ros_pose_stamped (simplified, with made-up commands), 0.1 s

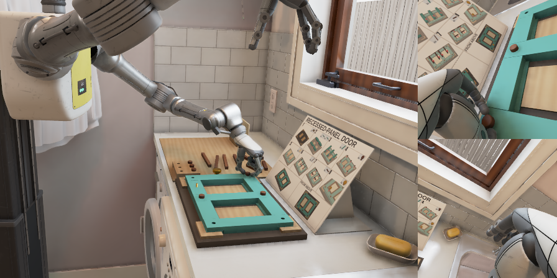R 626 -316 528, 0 0 -100, 99 -11 0, 104, tips 9 -10 133, 25 112 135, 7 113 135, -11 113 131. L 663 151 46, 0 0 -100, -80 60 0, 12, tips 16 -30 122, 19 -70 122, 7 -48 68, -11 -46 60. Base. Camera 423 -1147 560, 7 96 -28, 100 -6 5
right_pose: {position: {x: 0.6260, y: -0.3165, z: 0.5279}, orientation: {x: -0.743, y: -0.669, z: 0.001, w: 0.002}}
right_gripper: {position: 0.1037}
right_thumb: {thumb_x: 0.0088, thumb_y: -0.0099, thumb_z: 0.1331}
right_index: {index_x: 0.0249, index_y: 0.1122, index_z: 0.1349}
right_middle: {middle_x: 0.0065, middle_y: 0.1127, middle_z: 0.1353}
right_ring: {ring_x: -0.0114, ring_y: 0.1131, ring_z: 0.1313}
left_pose: {position: {x: 0.6627, y: 0.1512, z: 0.0461}, orientation: {x: 0.446, y: -0.895, z: 0.000, w: 0.000}}
left_gripper: {position: 0.0124}
left_thumb: {thumb_x: 0.0164, thumb_y: -0.0303, thumb_z: 0.1216}
left_index: {index_x: 0.0195, index_y: -0.0695, index_z: 0.1223}
left_middle: {middle_x: 0.0071, middle_y: -0.0483, middle_z: 0.0683}
left_ring: {ring_x: -0.0107, ring_y: -0.0464, ring_z: 0.0602}
base: {forward: 0.0000, left: 0.0000, turn_left: 0.000}

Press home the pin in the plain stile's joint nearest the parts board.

right_pose: {position: {x: 0.6263, y: -0.3166, z: 0.5276}, orientation: {x: -0.743, y: -0.669, z: 0.001, w: 0.001}}
left_pose: {position: {x: 0.6627, y: 0.1512, z: 0.0551}, orientation: {x: 0.446, y: -0.895, z: 0.000, w: 0.000}}
left_gripper: {position: 0.0122}
left_thumb: {thumb_x: 0.0169, thumb_y: -0.0296, thumb_z: 0.1217}
left_index: {index_x: 0.0195, index_y: -0.0686, index_z: 0.1223}
left_middle: {middle_x: 0.0071, middle_y: -0.0483, middle_z: 0.0682}
left_ring: {ring_x: -0.0106, ring_y: -0.0464, ring_z: 0.0602}
